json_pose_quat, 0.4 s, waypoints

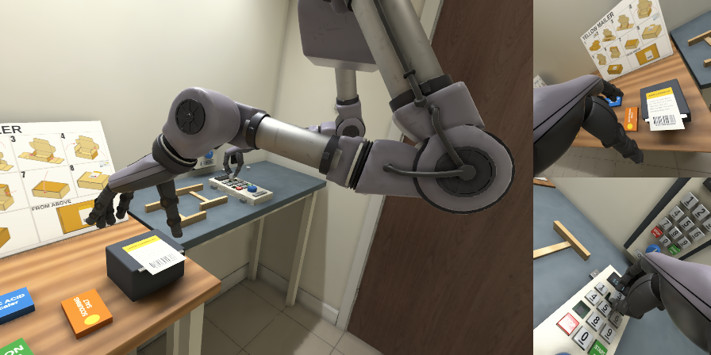R 342 -374 68, 0 0 -100, 98 -20 -1, 14, tips 15 32 124, 22 61 125, 5 61 125, -11 40 59, -27 38 54. L 260 300 188, 0 0 -100, -100 0 0, 96, tips 15 12 123, 26 -105 124, 5 -106 125, -16 -106 122, -40 -102 103. Base. Camera -12 673 443, 19 -93 -32, -96 -24 13
{"right": {"position": [0.342, -0.374, 0.068], "rotation": [0.003, -0.774, -0.633, 0.000], "gripper": 0.014, "thumb": [0.015, 0.032, 0.124], "index": [0.022, 0.061, 0.125], "middle": [0.005, 0.061, 0.125], "ring": [-0.011, 0.040, 0.059], "little": [-0.027, 0.038, 0.054]}, "left": {"position": [0.260, 0.300, 0.188], "rotation": [0.001, 0.707, -0.707, 0.000], "gripper": 0.096, "thumb": [0.015, 0.012, 0.123], "index": [0.026, -0.105, 0.124], "middle": [0.005, -0.106, 0.125], "ring": [-0.016, -0.106, 0.122], "little": [-0.040, -0.102, 0.103]}, "base": [0.000, 0.000, 0.000]}

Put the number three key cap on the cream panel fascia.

{"right": {"position": [0.335, -0.402, 0.058], "rotation": [-0.002, -0.838, -0.546, 0.001], "gripper": 0.000, "thumb": [0.015, 0.038, 0.123], "index": [0.022, 0.058, 0.124], "middle": [0.005, 0.058, 0.124], "ring": [-0.011, 0.041, 0.058], "little": [-0.027, 0.039, 0.052]}, "left": {"rotation": [0.000, 0.707, -0.707, 0.000]}}
